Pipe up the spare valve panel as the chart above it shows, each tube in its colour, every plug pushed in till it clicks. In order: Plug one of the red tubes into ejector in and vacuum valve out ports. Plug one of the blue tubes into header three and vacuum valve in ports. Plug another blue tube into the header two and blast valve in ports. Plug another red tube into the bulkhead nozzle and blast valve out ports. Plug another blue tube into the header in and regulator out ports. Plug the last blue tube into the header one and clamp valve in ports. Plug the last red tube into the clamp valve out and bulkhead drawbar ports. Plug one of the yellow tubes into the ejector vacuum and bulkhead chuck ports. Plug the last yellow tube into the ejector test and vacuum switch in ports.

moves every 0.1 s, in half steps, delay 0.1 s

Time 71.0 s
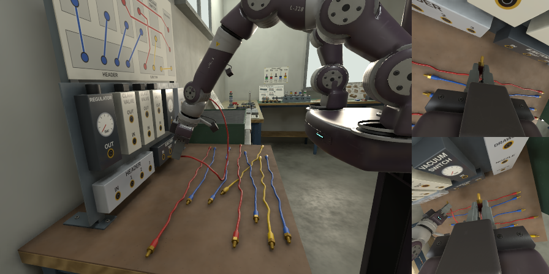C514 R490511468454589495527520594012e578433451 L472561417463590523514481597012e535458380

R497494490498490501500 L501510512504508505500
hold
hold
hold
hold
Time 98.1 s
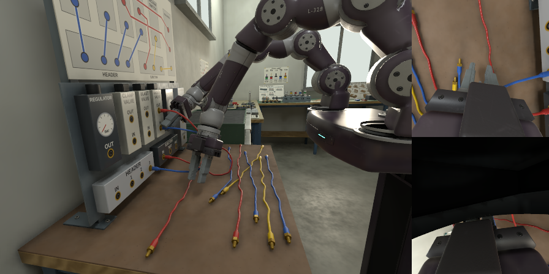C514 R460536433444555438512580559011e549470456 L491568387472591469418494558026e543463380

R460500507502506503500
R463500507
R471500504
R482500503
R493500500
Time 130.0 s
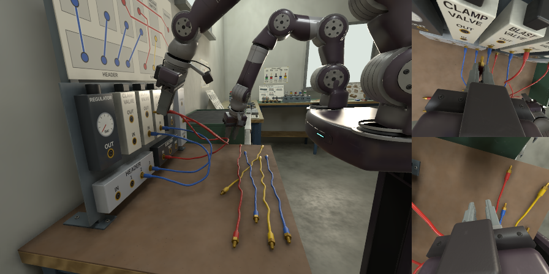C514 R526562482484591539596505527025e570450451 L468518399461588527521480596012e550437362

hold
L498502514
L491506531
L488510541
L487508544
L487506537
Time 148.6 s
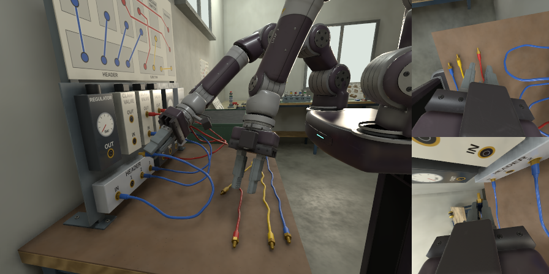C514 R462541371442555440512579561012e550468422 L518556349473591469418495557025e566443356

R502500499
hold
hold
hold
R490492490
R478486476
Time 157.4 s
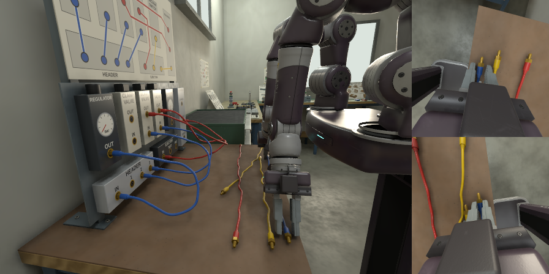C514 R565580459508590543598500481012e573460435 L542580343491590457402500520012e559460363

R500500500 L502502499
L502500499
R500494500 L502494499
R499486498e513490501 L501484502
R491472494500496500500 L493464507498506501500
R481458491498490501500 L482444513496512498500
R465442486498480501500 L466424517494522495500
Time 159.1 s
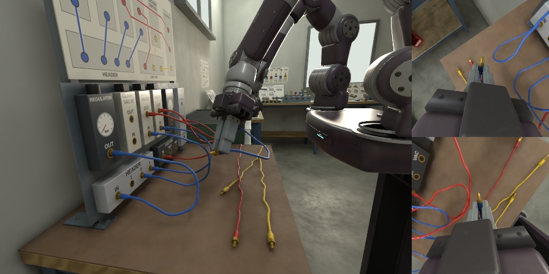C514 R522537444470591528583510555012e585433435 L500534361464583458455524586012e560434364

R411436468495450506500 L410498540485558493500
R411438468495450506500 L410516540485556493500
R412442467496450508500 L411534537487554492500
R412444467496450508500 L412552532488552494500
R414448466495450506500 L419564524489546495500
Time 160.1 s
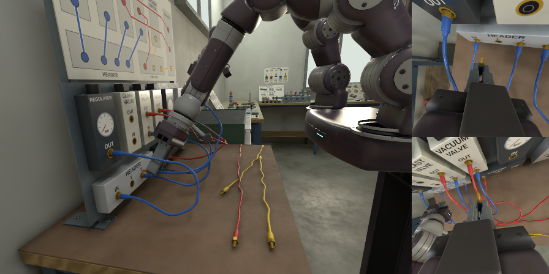C514 R483513430454588492523521595012e572432438 L463555372450582473518541589012e535456370

R500496497
R503500498498500501500
R503500500
L502500499
R503498500
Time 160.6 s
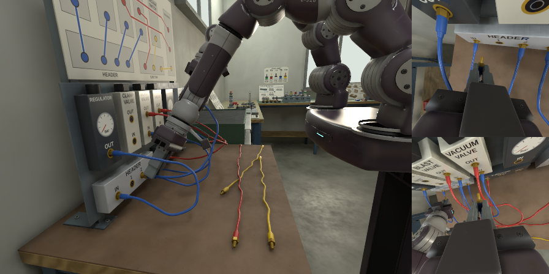C514 R482512429453588491521521595012e572432438 L462556371449582473518541589012e534457370

hold
hold
hold
R504498499
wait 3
R502498499 L495510511500502500500
L488524521
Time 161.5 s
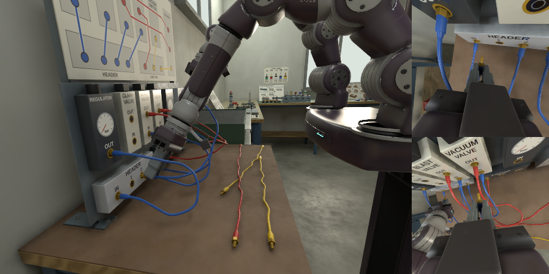C514 R482512429453588491521521595012e572432438 L462557372449582473519541589012e534458370

L483532525500502500500
L483532525
L485526523500502500500
L484520519
L484510512501502502500
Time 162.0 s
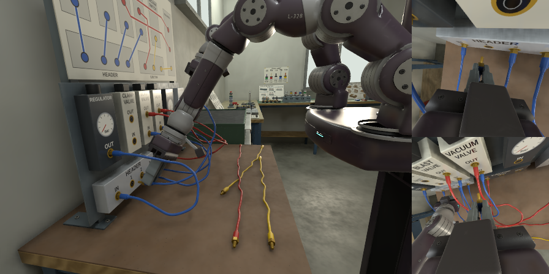C514 R482512429453588491521521595012e572432438 L457565378450582473520541589012e529466374

L483504507
L484500505
L484498505
L484498505
L484498505
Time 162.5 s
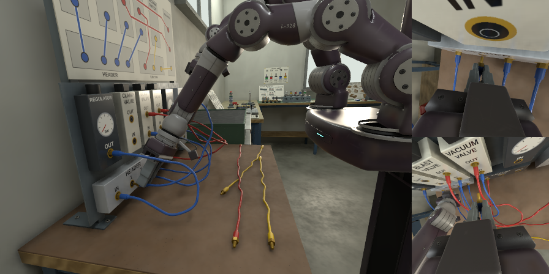C514 R482512429453588491521521595012e572432438 L452566380449582474520541589012e527470375

L482496503
L478496504
L474498504
L470498507
L463498507
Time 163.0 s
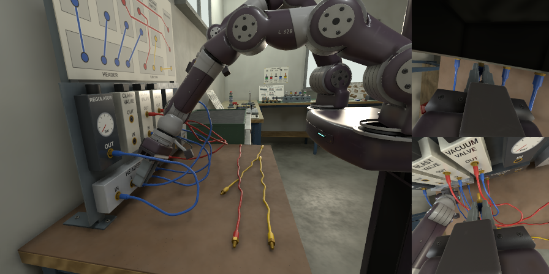C514 R483512429453588491521521595012e572432438 L450566381451583473520541589012e525472376

L459498508
L463498507
hold
L474498504
L484498502
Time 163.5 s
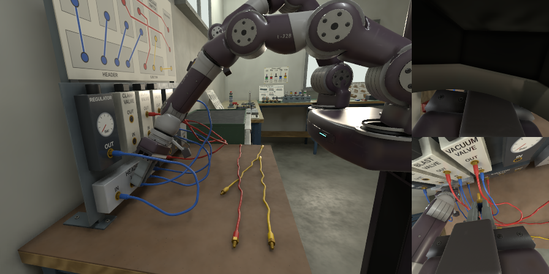C514 R484512429453588491521521596012e572432438 L449566381452583472520541589012e524474376

L496498501
L506498498
L509498499
hold
hold
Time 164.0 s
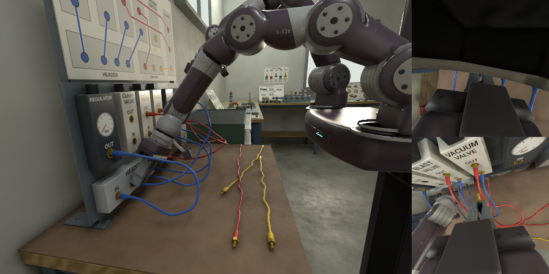C514 R482512429453588491521521595012e572432438 L449566381449582474520541589012e526471375

L504496499
hold
hold
hold
L506496498500500500513
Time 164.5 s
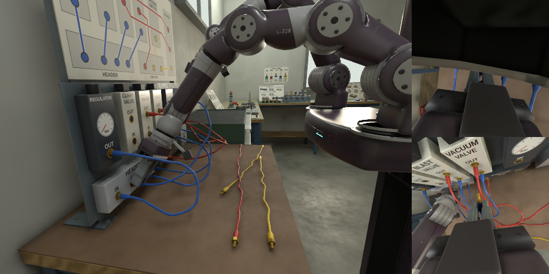C514 R482512429453588491521521595012e572432438 L449566381449582474520541589012e526471375

hold
hold
hold
hold
L503496500
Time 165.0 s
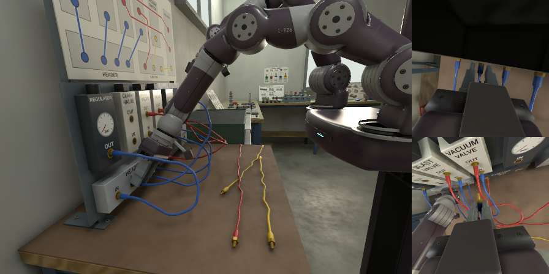C514 R482512429453588491521521595012e572432438 L450566381449582474520541589025e526471375

L508494501
L520484500500498500500
L533472498500494500500
L555464490503488500500
L576460479505480504500
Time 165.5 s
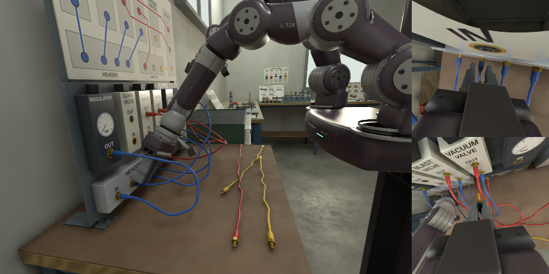C514 R482512429453588491521521595012e572432438 L456561380450582473516540590025e530464375

L597462467508472504500
L610466457508466504500
R501492492 L615472451509460506500
R499488481 L617478447511456505500
R494484457 L615490447512452506500
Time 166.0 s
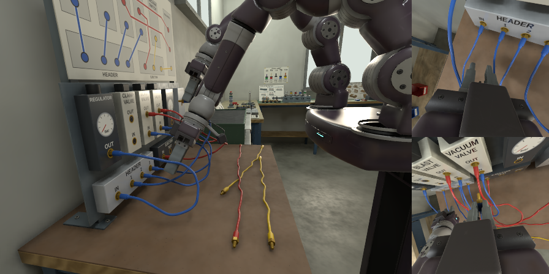C514 R482511427453588491521521595012e572432437 L483552369455582465486532594025e546449370

R486484433 L611500445512448506500
R481498412 L607512443514446505500
R476518402501498502500 L599524446514446505500
R474546406 L587538449515446507500
R473570421 L574550452513446508500
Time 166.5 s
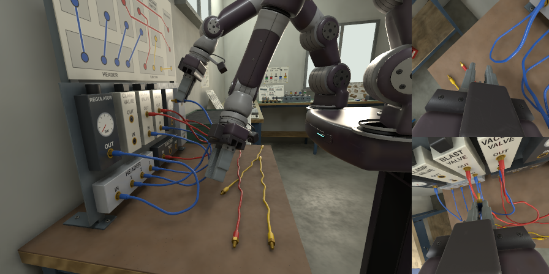C514 R477512408453588491520520596012e565437427 L507555356466584457446520582025e557447365

R469580443 L558552461512450506500
R468576466 L541546471510460503500e480526497
R475560483 L526534481507474503500
R484540495 L516518491504486502500
R494520499 L510506497501494502500
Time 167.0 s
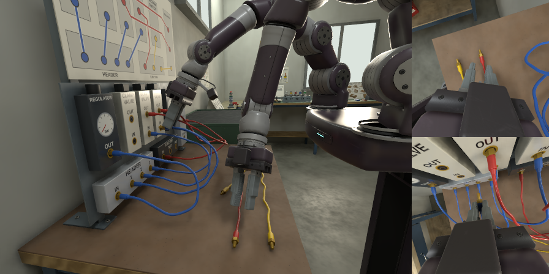C514 R469532396453588491520520596012e555449421 L518568348478587455420510559025e554453364

hold
hold
hold
L500498500
hold
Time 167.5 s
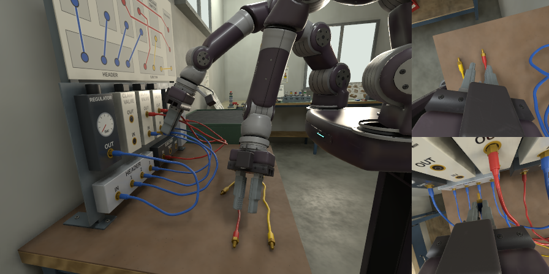C514 R469533396453588491520521596012e554449421 L519568348478586455419510558025e554453364

R501498502
R500498503
hold
hold
hold
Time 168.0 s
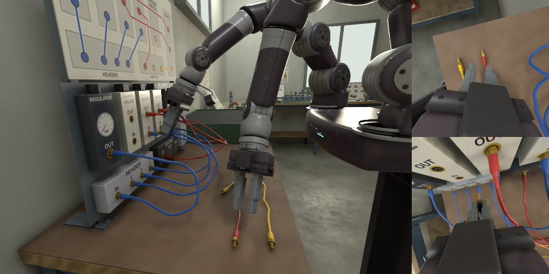C514 R468533397453588491520521596012e554450421 L519568348478586455419510558025e554453364

R491502487
R476506473
R468510466500502500500
R469512463
R471508469500500500500
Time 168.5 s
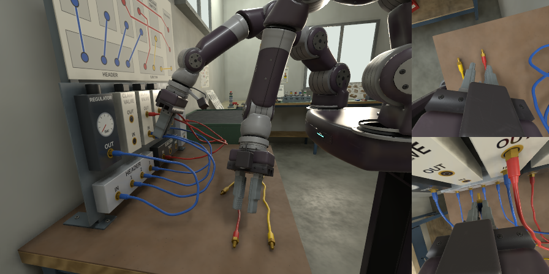C514 R462535390454588491521520596012e549457417 L519568348478586455419510558025e554453364

R473506480
R477502489
R480500497
R482498503
R484498505
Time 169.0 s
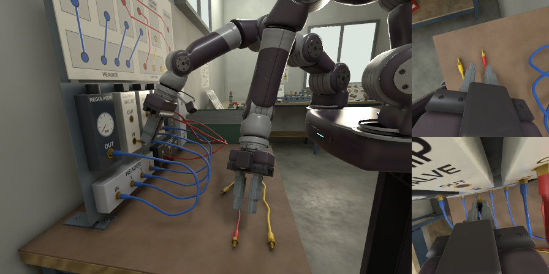C514 R455536387454588491521520596012e544465415 L519568348478586455419510558025e554453364

R484498505
R484498505
R482498506
R476498508
R470498507
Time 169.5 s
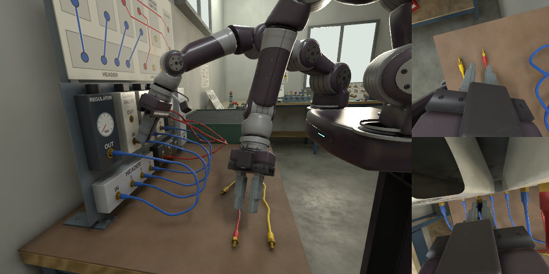C514 R452536388455589491521520596012e541471416 L519568347478586455419510558025e554453364

R467498509
R460498509
R455500510
hold
hold
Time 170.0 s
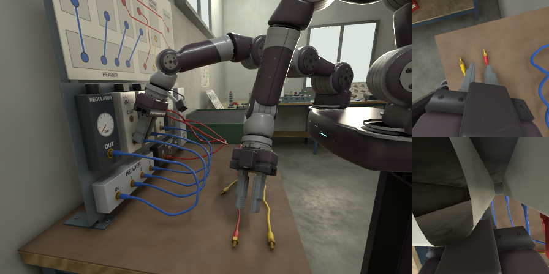C514 R450536388457590491521519596012e538479416 L520567347478586455419510558025e554453364

R477498506
R488498504
R498498501
R509498499
R510498500
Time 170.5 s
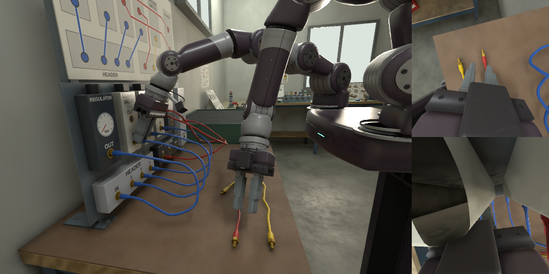C514 R450536388454588491521520596012e541471416 L518568348478587455419510558025e554453364

R510496500
hold
hold
R506496501500500500500
hold
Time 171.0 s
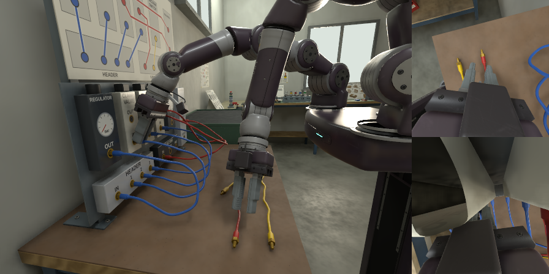C514 R450536388453588491520520596012e541470416 L519568348478587455419510558025e554453364

hold
hold
R507496500500500500513
L503498500500498500500
R510492500 L502498499501496502500
R512488503499500498500 L499500498501494502500
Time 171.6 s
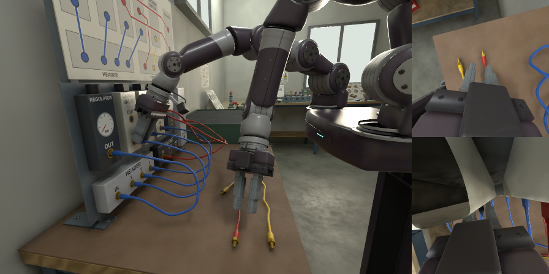C514 R451536388453588491520520596025e542469416 L519568347478587455419509557025e554453364

R518476504 L499500498501494502500
R525458507 L499500498501494502500
R539438513500502500500 L500500497501494502500
R551424522502506499500 L502500499501494502500
R560426543503514498500 L502498499501492502500
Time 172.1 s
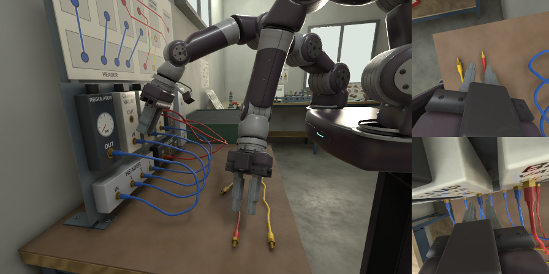C514 R457526390453588491521521595025e549456418 L518568347480587455416508553025e553453363

R567438562502522496500 L499498498503492500500
R572454586502532496500 L499500498503494500500
R574468599504538495500 L499500498501494502500
R575480604504540492500 L499500498501494502500
R575490606504542492500 L499500498501492502500
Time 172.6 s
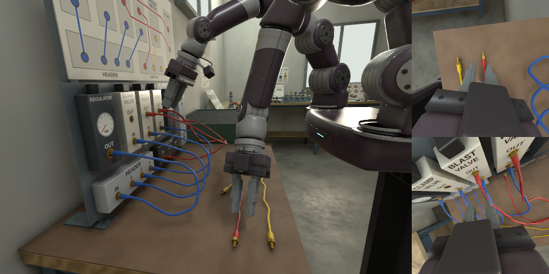C514 R477513412456590506548518586025e565438426 L517569346483588455412507547025e552454363

R576502608505542494500 L499500498502492503500
R576512605505542494500 L499500498502494503500
R578522604505542494500 L498500497501494502500
R578528604505542494500 L499500496501494502500
R577534603505540494500 L499500496501494502500
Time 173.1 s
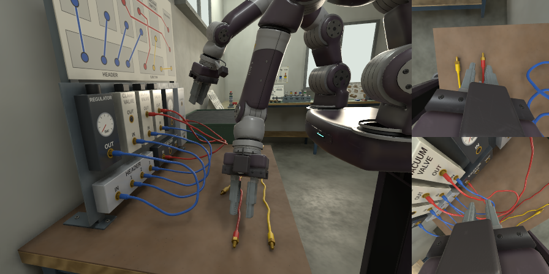C514 R494516437465591522574513565025e576431434 L517569345484588455409505542025e551454362

R575540601505540494500 L500500497503494500500
R573548598505540494500 L499500498503492500500
R574554595504538495500 L499500498501492502500
R571558592504538495500 L498500497501494502500
R570560590504536495500 L499500496501494502500
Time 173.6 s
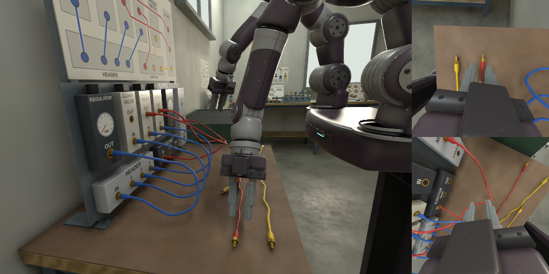C514 R514530465481592535594507533025e578432442 L516570344486589456407503536025e550455361

R569566586504536495500 L500500497501494502500
R567570582504534495500 L500500497501492502500
R563576580504532495500 L499500496501492502500
R561582577505532496500 L498500497501494502500
R561584574505530496500 L499500498503494500500
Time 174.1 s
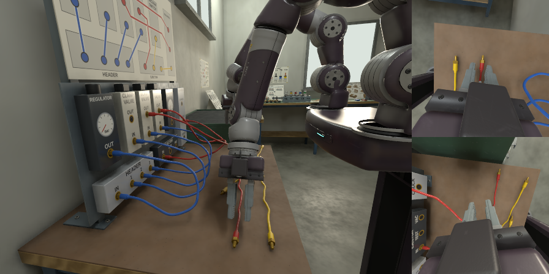C514 R529547485495591540600503506025e572441452 L515570344488589456405502530025e549455361

R560584573505530496500 L500500497504494502500
R554576565505528496500 L499500496501494502500
R547566555503524498500 L499500496501494502500
R534546540503516498500
R522528524502510499500 L500498497501498502500
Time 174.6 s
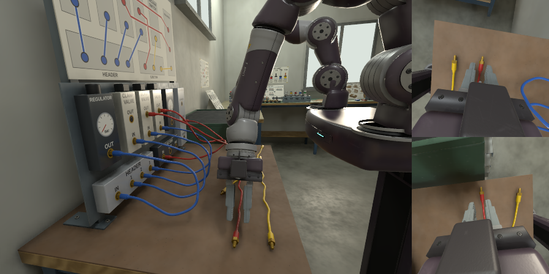C514 R543568503509590542598499481025e567455463 L515570343489590457403500525025e548455360

R511512512 L502498499
hold
R502498499
hold
hold
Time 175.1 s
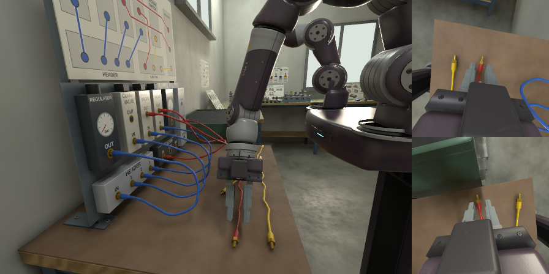C514 R544570504509590542598499479025e567456465 L515570343489590457403500524025e548455360

hold
hold
R502500496 L499498498
hold
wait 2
R497508500503500500500 L502510499
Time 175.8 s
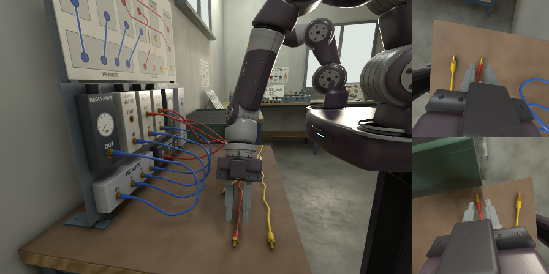C514 R544570504509590542598499479025e567456464 L514570343489590457403500524025e548455360

R494518502 L499522498500502500500
R491528501 L496532498
R493534500e480528510 L496534498500502500500
R497532500 L499530498
R500524500 L504524499
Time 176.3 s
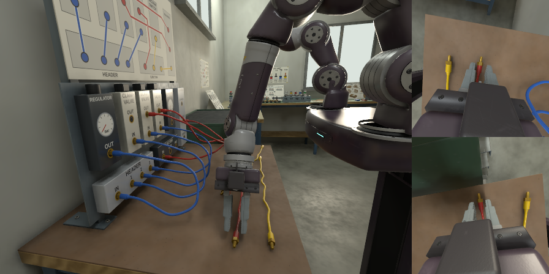C514 R542579504510590543598499479025e563463466 L513579343489590457403500526025e545462360

R502514499 L504514499
R502506499 L502508499
R502502499 L500504500
hold
hold
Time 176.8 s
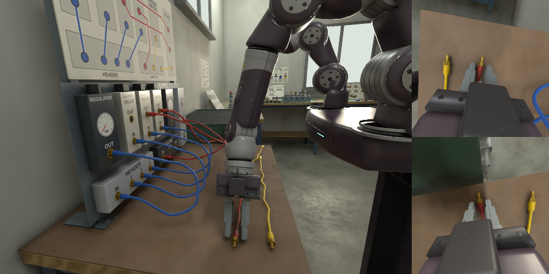C514 R542580504509590543598500479025e562465466 L514580343489590457403500526025e544464361

R502502499500500500475 L502502499500500500475
hold
hold
hold
R503498498 L499500498
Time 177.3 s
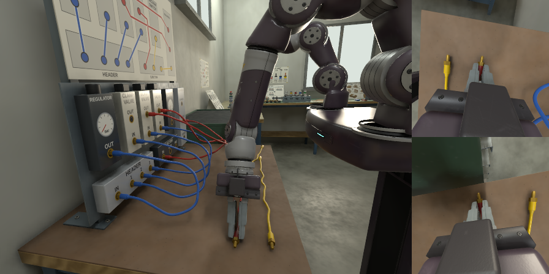C514 R542580504509590544598500479011e562465466 L514580343489590457403500526011e544464361

R503492498 L500494500
R498478497500496500500 L496478505503502500500
R492458496500490500500 L493456507503508500500
R480438497500482500500 L482434513501516502500
R466424497500470500500 L470416519502526503500
